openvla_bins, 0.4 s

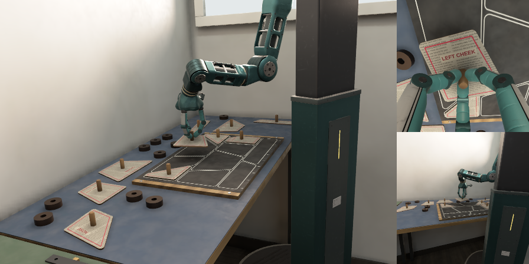R -25 7 1333, 7 96 27, 51 20 -83, 7, tips 0 -11 151, 11 6 151, -10 6 151. Base. Camera 1287, -6 -96 -27

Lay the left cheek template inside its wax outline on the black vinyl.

136 141 75 122 38 103 30 128 128 128 129 128 128 128 128 128 128 128 128
